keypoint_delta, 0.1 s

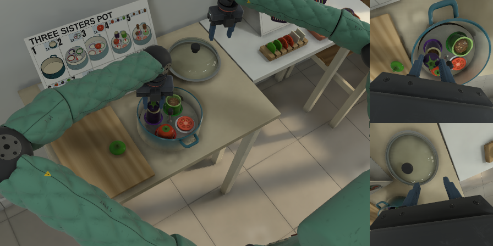R 227 956 1020, 0 100 0, 95 0 30, 58. L 1 1010 732, 0 100 0, 99 0 12, 39. Base. Camera 1917, 9 83 55, 99 -10 0

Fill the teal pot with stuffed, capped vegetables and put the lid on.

R500500500 L502503505496499500505499501 B500500500
